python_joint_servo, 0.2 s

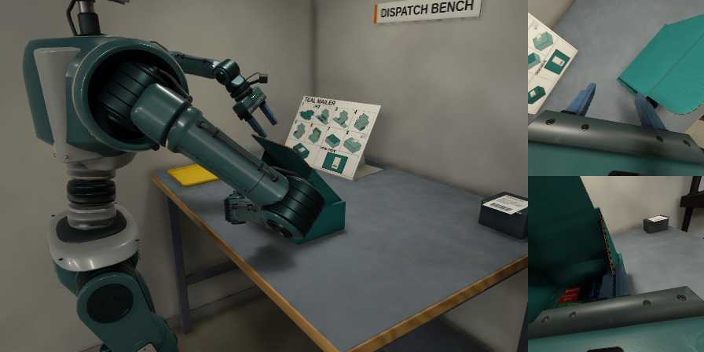R joints 47 36 -103 110 -41 -83 108, 476 -116 113, 99 1 -14, 1 -100 0, 2. L joints 101 51 -105 114 71 -55 8, 519 153 256, 50 -26 -83, -80 -50 -33, 70. Torso joints 481. Base. Camera -91 -888 519, 47 82 -33, 86 -50 -3
right.servo_j([0.829, 0.628, -1.789, 1.920, -0.722, -1.456, 1.893])
right.gripper.move(0.002)
left.servo_j([1.758, 0.894, -1.825, 1.988, 1.236, -0.952, 0.132])
left.gripper.move(0.070)
torso.move(0.481)
base.move(0.000, 0.000, 0.000)

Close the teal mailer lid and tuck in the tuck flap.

right.servo_j([0.831, 0.629, -1.788, 1.925, -0.721, -1.460, 1.887])
right.gripper.move(0.000)
left.servo_j([1.815, 0.642, -1.801, 1.760, 1.538, -1.142, -0.164])
torso.move(0.479)
